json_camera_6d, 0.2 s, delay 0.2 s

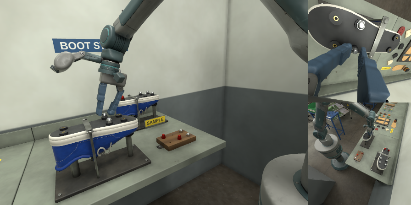R -184 33 547, -22 97 11, -86 -14 -49, 21. Camera 353, -7 -97 -25
{"arm": {"position": [-0.184, 0.033, 0.547], "rotation": [0.457, 0.198, -0.867, -0.862, -0.141, -0.487], "gripper": 0.021}}

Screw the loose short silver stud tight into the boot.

{"arm": {"position": [-0.177, 0.034, 0.543], "rotation": [0.989, -0.028, -0.147, -0.149, -0.068, -0.986], "gripper": 0.021}}
